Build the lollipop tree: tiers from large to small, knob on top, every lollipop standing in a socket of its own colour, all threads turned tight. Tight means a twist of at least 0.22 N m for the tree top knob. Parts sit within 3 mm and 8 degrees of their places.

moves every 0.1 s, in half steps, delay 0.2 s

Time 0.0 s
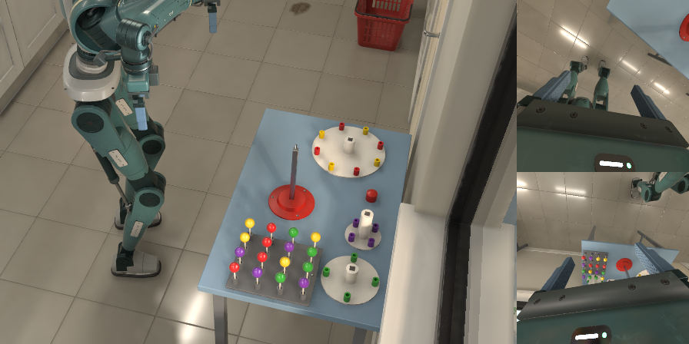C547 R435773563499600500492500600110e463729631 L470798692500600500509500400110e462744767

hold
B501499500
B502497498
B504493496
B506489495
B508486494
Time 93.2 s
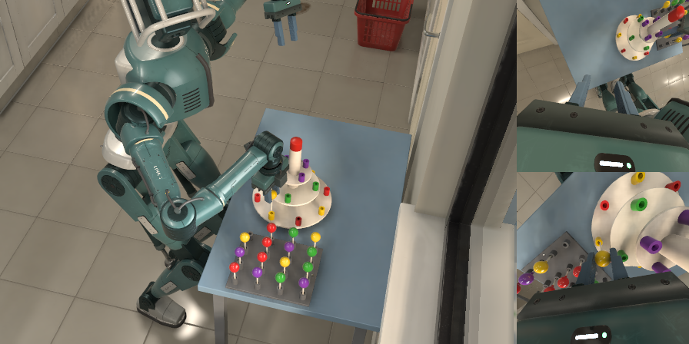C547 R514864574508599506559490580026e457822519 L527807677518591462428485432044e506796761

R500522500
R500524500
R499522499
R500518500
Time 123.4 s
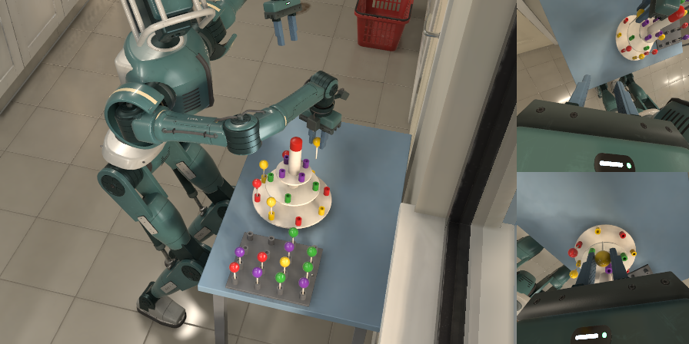C547 R547853613499600498580499440026e496790559 L527807677518591462428486432044e506797760

R500546503
R500530500
hold
hold
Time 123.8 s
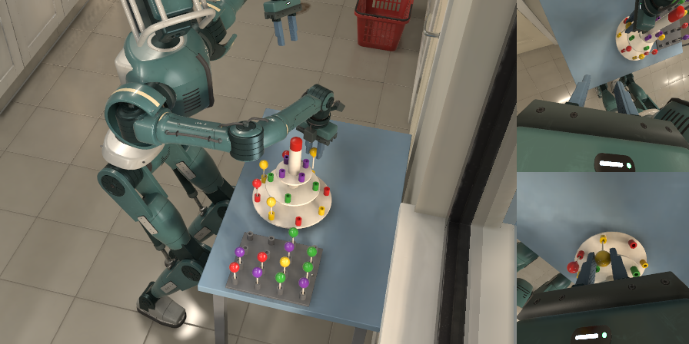C547 R546864614499600498580499440026e497796560 L527807677518591462428485432044e506797760

R500498500
hold
R500502500499500501500
R500504503493500501500
R498508504489500502500
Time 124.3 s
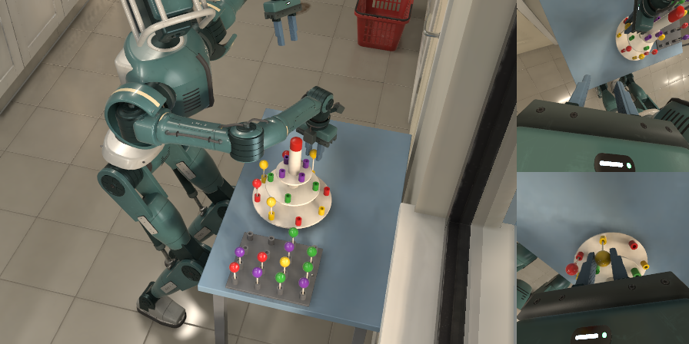C547 R546864614499600497580499440026e497796560 L527807677518591462428486432044e506797760

R500512503
R500518500
R500522500
R500522500
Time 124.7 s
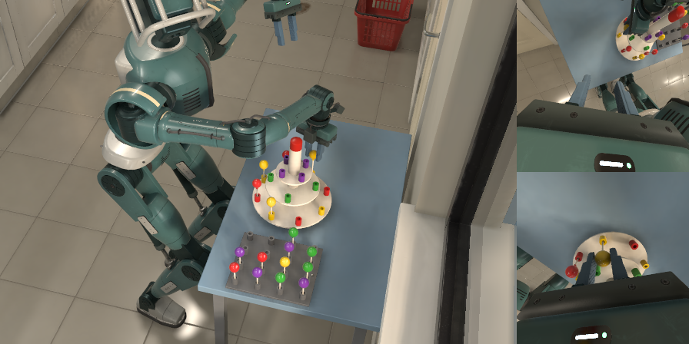C547 R546867615498600492580497440026e498797564 L527807677518591462428486432044e506797760

R500522500
R500516500
R499508501
hold
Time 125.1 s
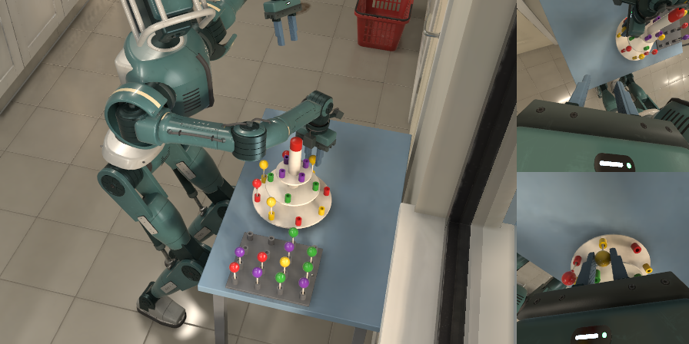C547 R546871615498600492580497440026e499799564 L527807677518591462428486432044e506797760

hold
R500502500501500501511
hold
hold
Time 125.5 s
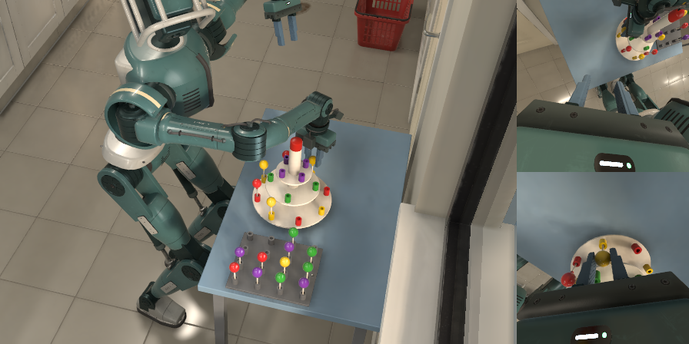C547 R546871615498600492580497440026e499799564 L527807677518591462428486432044e506797760

hold
R500492500
R500472500
R500456500
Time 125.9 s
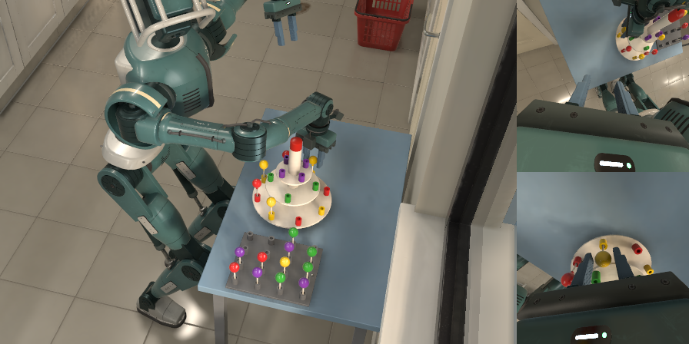C547 R546871615498600493580497440037e499799564 L527807677518591462429485432044e506797760

R501452499
R509460489500502500500
R526472463500504500500
R544482438501506499504
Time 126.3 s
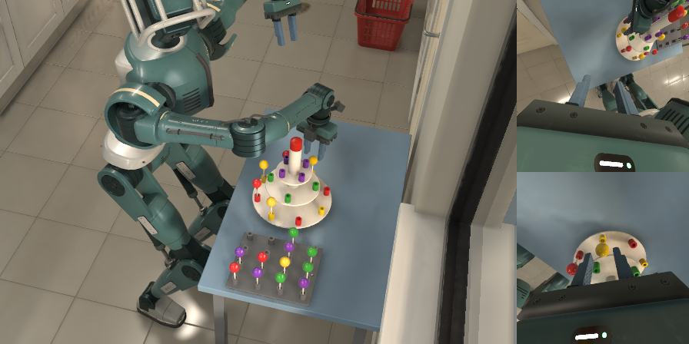C547 R547862614498600493579497439037e498795563 L527807677518591462428485432044e506797760

R556490422501508499500
R559498413500510500500
R554500405500510500500
R537502401501510499500
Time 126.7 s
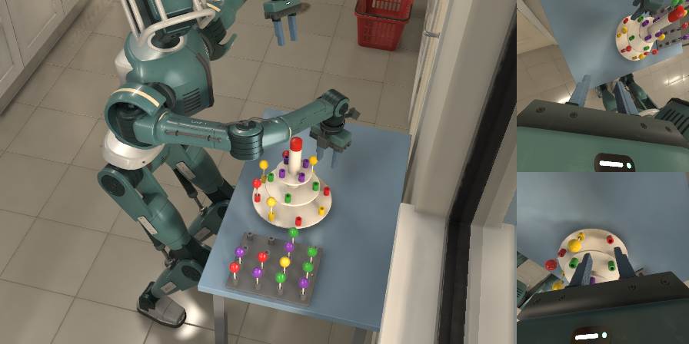C547 R558859598498600494576498435041e497795560 L527807677518591462428486432044e506797760

R507504398500510497500
R483506396500512497500
R460506403501512499500
R441506413501510499500
